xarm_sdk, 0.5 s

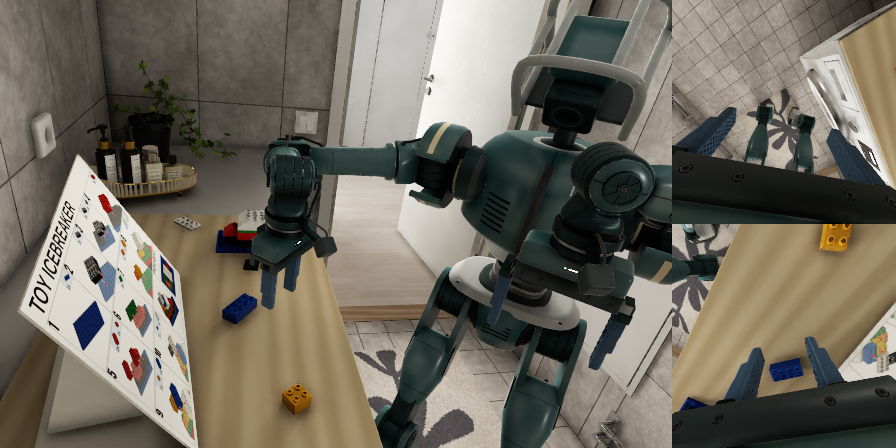R 467 -306 114, 0 -4 -100, 100 5 -1, 50. L 438 79 223, 0 0 -100, 0 -100 0, 110. Base. Camera 957 57 562, -78 -43 -45, -53 84 12
right.set_servo_cartesian([466.6, -306.4, 114.2, -179.7, 2.0, 92.9])
right.set_gripper_position(390)
left.set_servo_cartesian([438.0, 78.7, 222.6, -180.0, -0.1, 0.0])
left.set_gripper_position(850)
base.move(0.0, 0.0, 0.0)

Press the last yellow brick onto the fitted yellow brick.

right.set_servo_cartesian([537.4, -218.3, 91.6, -179.9, 0.5, 79.6])
left.set_servo_cartesian([438.0, 78.8, 222.4, -180.0, -0.1, 0.0])
base.move(-0.1, -0.3, 0.0)
